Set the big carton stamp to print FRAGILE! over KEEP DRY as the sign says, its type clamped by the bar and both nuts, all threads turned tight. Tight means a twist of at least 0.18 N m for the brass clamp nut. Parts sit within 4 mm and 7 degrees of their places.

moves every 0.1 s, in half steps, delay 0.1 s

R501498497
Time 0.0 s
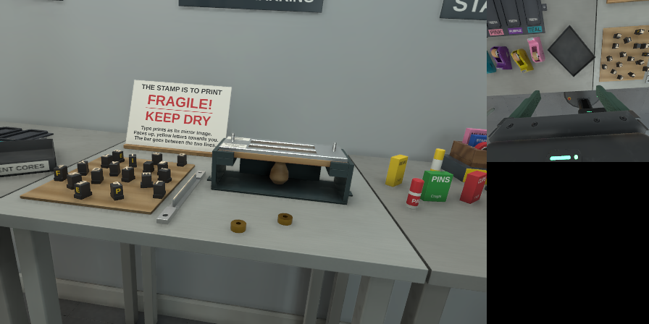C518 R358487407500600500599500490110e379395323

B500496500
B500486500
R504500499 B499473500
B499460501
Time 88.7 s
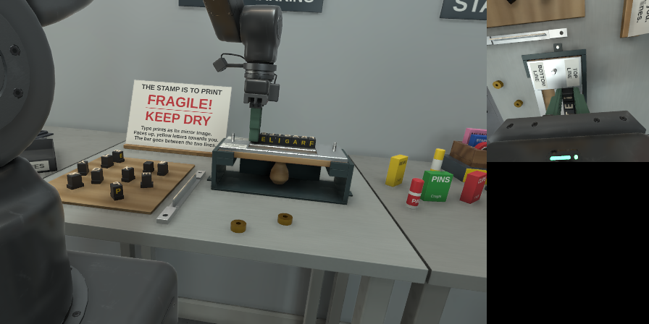C518 R506537415500600500513500599028e470416357

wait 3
R499492498
R497482499
R495466498
R486456496
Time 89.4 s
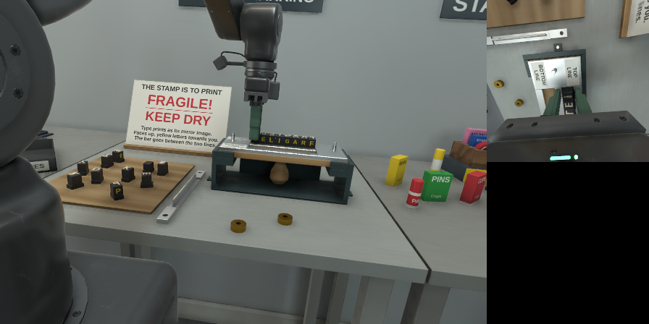C518 R506536415500600500513500599027e470416356

R465464491
R440482485500502500500
R414492480500504500500
R398498475500504500500
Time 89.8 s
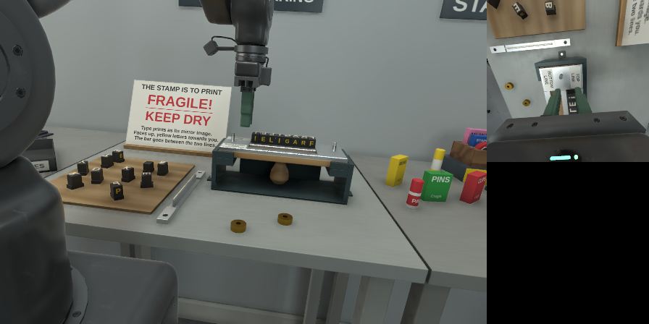C518 R500529414500600500514500599027e465411351

R389502474500504500500
R387510474500504500500
R389528474500504500500
R389546474500504500500
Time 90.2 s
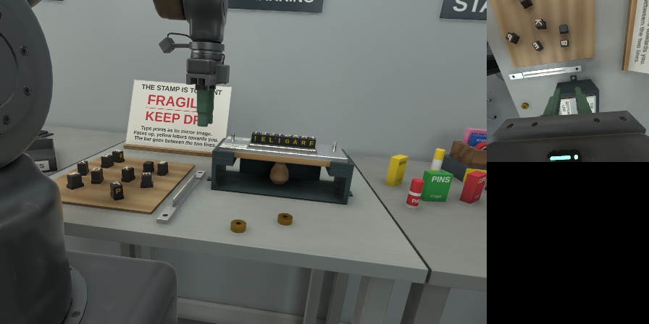C518 R475530409500600500517500599027e454407346

R389558474501504502500
R393562474501504502500
R407560476501504502500
R423554481
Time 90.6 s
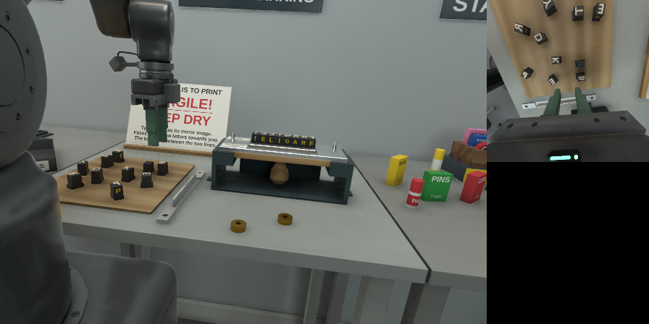C518 R452542404500600500520500598027e442409349

R451536488500502500500
R476520492
hold
R499500498501500502500
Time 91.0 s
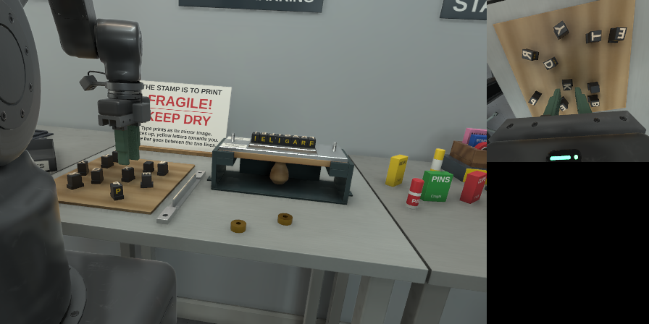C518 R440550401501600500522500598027e434412353

hold
hold
hold
hold
R504500499
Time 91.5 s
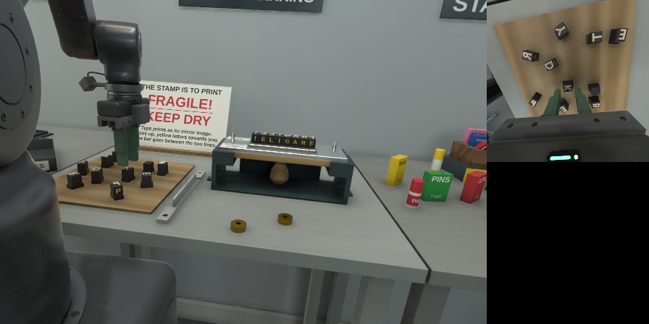C518 R440551401500600500522500598027e434413353

hold
R501498497
hold
hold
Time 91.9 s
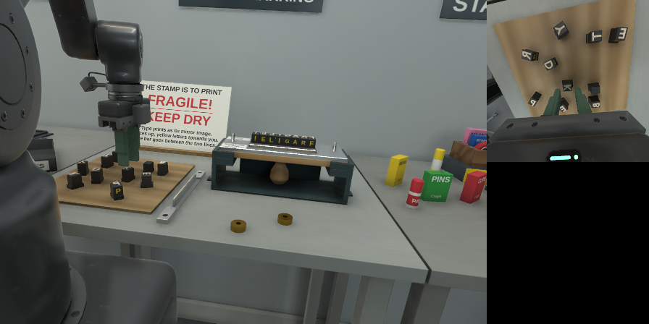C518 R440551401500600500522500598027e434413354

R501508497
R501516497
R500522500
R500524500
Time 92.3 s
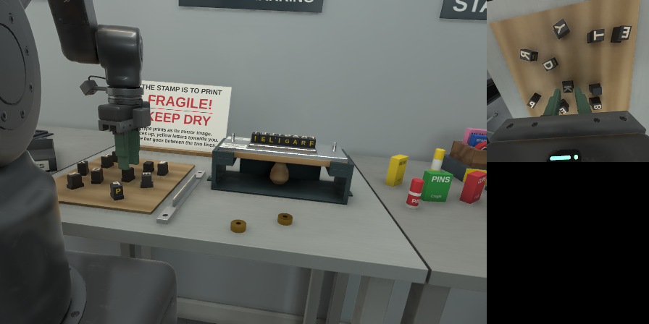C518 R440553401500600500522500598027e434414355

R501522497
R501516497
hold
R499502498
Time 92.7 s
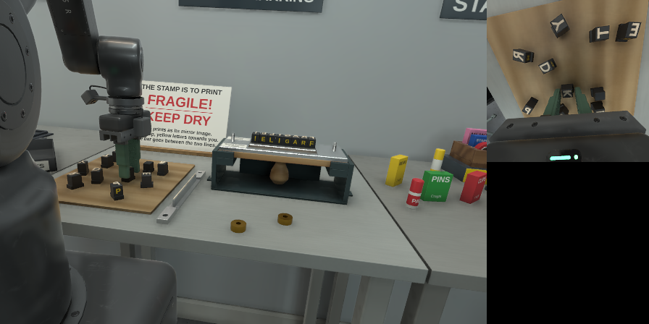C518 R440557401500600500522500598027e433416358

R499498498500500500484
hold
hold
hold
hold
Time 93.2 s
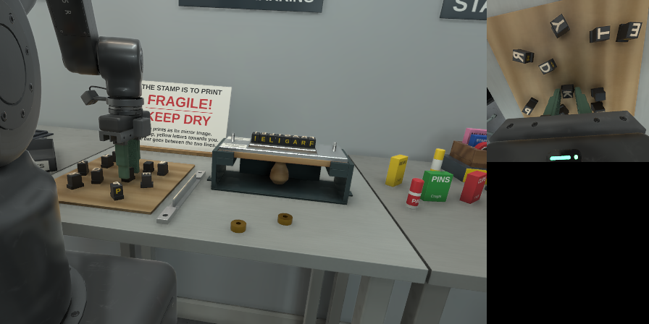C518 R440557401500600500522500598022e433417359

hold
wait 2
R501488497500500500504
R501472497
R501446497
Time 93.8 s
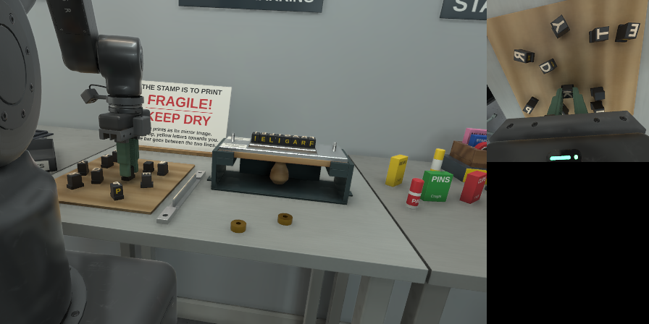C518 R440556401500600500522500598018e433416358

R504422499500504500500
R519410500500516500500
R536410500500532500500
R561416499500556500500
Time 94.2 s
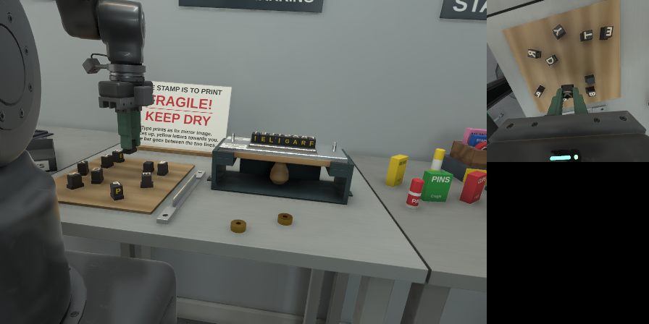C518 R442539401500600500530500595018e437408347

R580428497500574500500
R590454498500584500500
R593480499499586498500
R594494501499586498500
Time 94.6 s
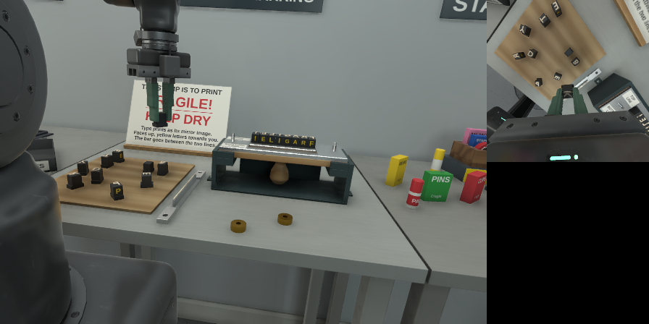C518 R460527401499600500576500565018e446402337

R594498501499588498500
R595500498500588500500
R595500498500588500500
R593500499499588498500
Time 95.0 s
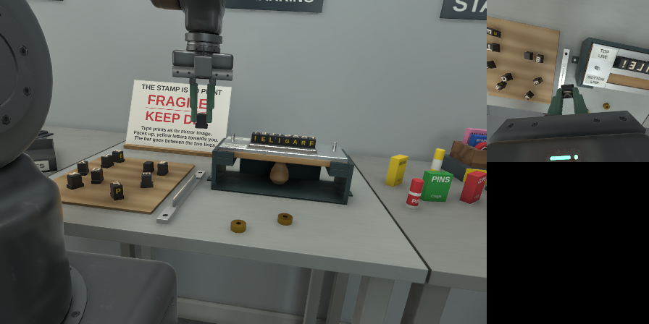C518 R478526401499600500599501513018e454403339

R593500499499588498500
R593498499501588497500
R593498499501588497500
R593498499499588498500
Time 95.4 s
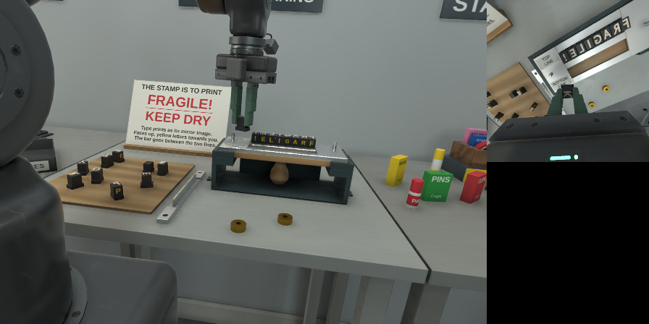C518 R501526401500600500582500442018e464405342

R593500499500588500500
R593500499500588500500
R590498498499586498500
R580500499499576498500
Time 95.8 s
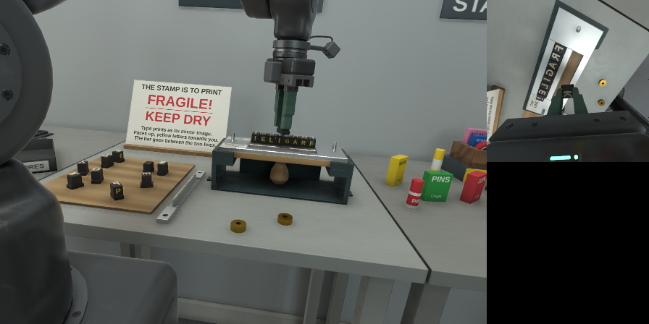C518 R521527401499600500529500404018e474409345

R567506497501564497500
R544510499502544499500
R521510499500524500500
R506506498
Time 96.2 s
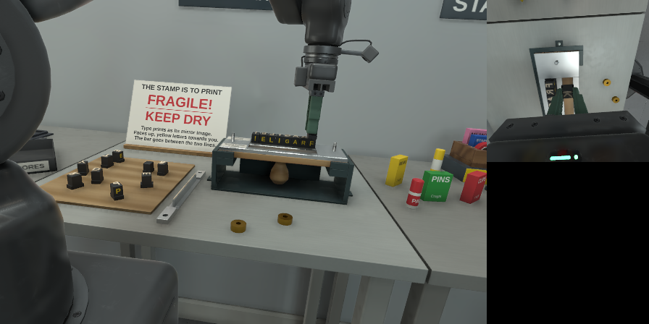C518 R534528401499600500488500401018e482414348

hold
hold
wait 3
R496498499
hold
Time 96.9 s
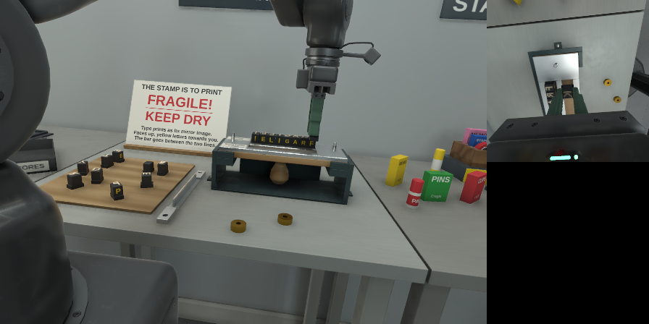C518 R534529401500600499487499401018e483414348

R496498499
hold
hold
R499504496
R499510496502500499500
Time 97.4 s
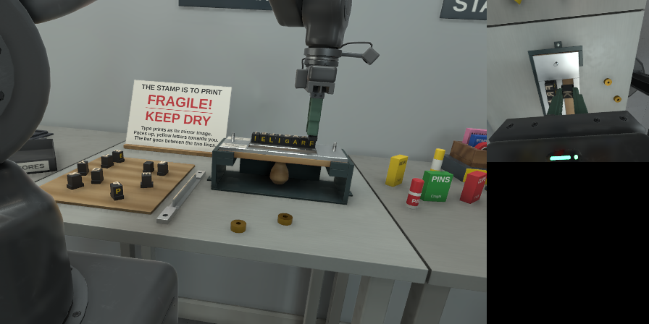C518 R534529402500600499487499401018e483414348

R497516499
R497520499
R497522499
R499518498
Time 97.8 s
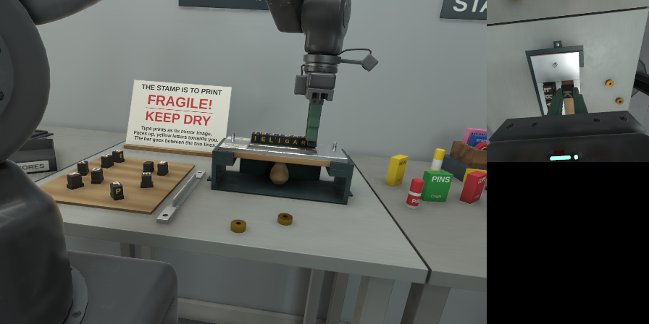C518 R534533401500600500487500401018e484416349

R499514498
R499510498
R499508498
R501506497
